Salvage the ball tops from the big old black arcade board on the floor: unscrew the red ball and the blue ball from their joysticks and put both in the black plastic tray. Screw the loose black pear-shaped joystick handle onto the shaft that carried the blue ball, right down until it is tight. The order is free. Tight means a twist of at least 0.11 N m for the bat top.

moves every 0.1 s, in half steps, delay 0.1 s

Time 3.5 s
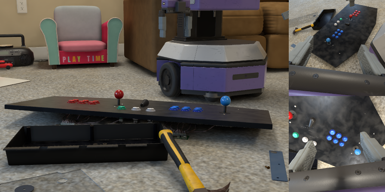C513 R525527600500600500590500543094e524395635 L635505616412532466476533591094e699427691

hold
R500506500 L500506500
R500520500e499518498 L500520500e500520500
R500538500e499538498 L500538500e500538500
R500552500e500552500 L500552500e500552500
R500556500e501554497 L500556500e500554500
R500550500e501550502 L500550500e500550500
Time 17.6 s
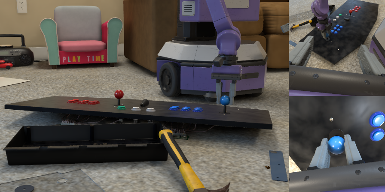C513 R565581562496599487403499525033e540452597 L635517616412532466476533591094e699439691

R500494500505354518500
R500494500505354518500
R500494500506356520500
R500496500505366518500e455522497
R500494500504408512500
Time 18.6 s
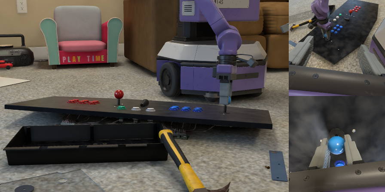C513 R565581562496599487460487409033e524459594 L635517616412532466476533591094e699439691

hold
R500494500500500500514
hold
hold
hold
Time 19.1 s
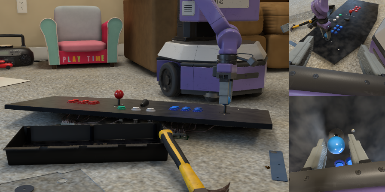C513 R565580562497599487460487409047e524459594 L635517616412532466476533591094e699439691

R498502501499512498500
R500502500499554494500
R500500500496600488500
R500500500495632482500
R500500500494644480500e541476505
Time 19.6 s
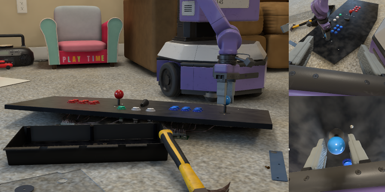C513 R565581562496599487430488430047e526458594 L635517616412532466476533591094e699439691

R500500500494646480500
R500500500495646482500
R500498500495646482500
R500498500495646482500
R500500500494646480500
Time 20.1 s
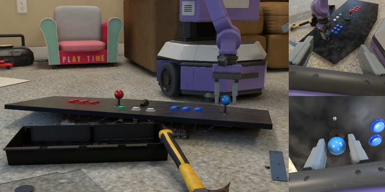C513 R565581562497599487402499520047e537453596 L635517616412532466476533591094e699439691

R500500500494646480500
R500500500494646480500
R500500500495646482500
R500500500495644482500
R500500500495644482500
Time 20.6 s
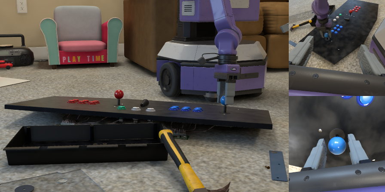C513 R565581562497599487485512598047e549450599 L635517616412532466476533591094e699439691

R500500500495644482500
R500500500494646480500
R500500500494646480500
R498500501494646480500
R500500500494644480500
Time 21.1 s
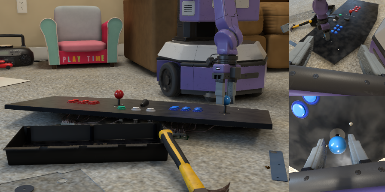C513 R565581562496599487582510557047e557450602 L635517616412532466476533591094e699439691

R500500500494644480500
R500500500494644480500
R500500500494646480500
R500500500494646480500
R502500499494646480500
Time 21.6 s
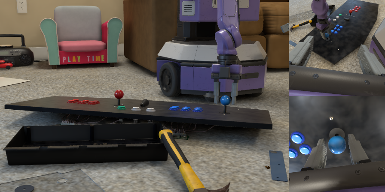C513 R565581562496599487588497453047e564451606 L635517616412532466476533591094e699439691

R500500500494644480500
R500502500495634482460
R500500500498592488460
R502500499499546494461
hold
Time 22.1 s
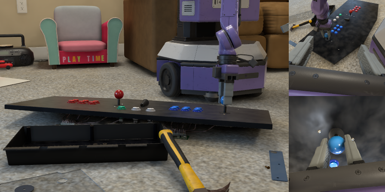C513 R565581562496599487513488402033e571453609 L635517616412532466476533591094e699439691

R502500499498490501500
R500500500501444506500
R500500500504398512500
R500500500507366517500
R500500500506356520500
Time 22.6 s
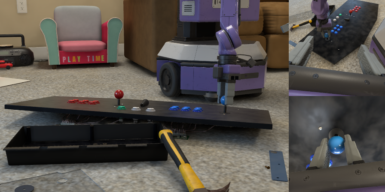C513 R565581562496599487547490412033e569452608 L635517616412532466476533591094e699439691

R500498500506354520500
R500498500506354520500
R498498501506356520500
R498498501506356520500
R498498501506356520500
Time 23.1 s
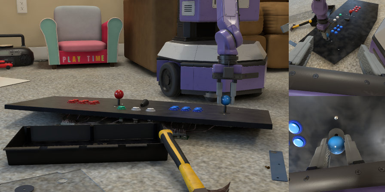C513 R566581562497599487600504501033e562450605 L635517616412532466476533591094e699439692

R498498501506354520500
R497498499506354520500
R497498499504354520500
R497498499504356520500
R497498499504356520500
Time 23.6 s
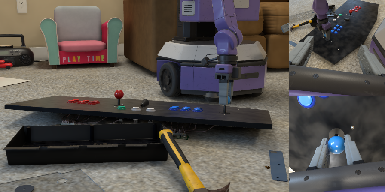C513 R566581562498599487543512589033e554450601 L635517616412532466476533591094e699439691

R497496499504356520500
R499496498504354520500
R499496498504354520500
R499496498504354520500
R499496498505354518500e438512486
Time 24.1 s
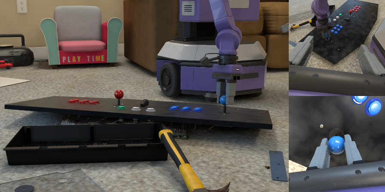C513 R565581563496599488439507579033e546451598 L635517616412532466476533591094e699439691

R499496498505354518500
R500496500505354518500
R500496500505356518500
R500496500505356518500
R500496500506356520500
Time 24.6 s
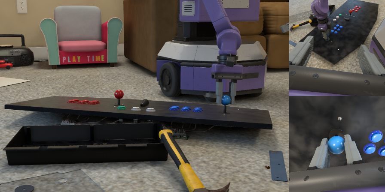C513 R565581562496599487402494482033e534454595 L635517616412532466476533591094e699439692

R500496500506354520500e450524495
R500496500505364518500
R500496500504408512500
R500496500503454505500
hold
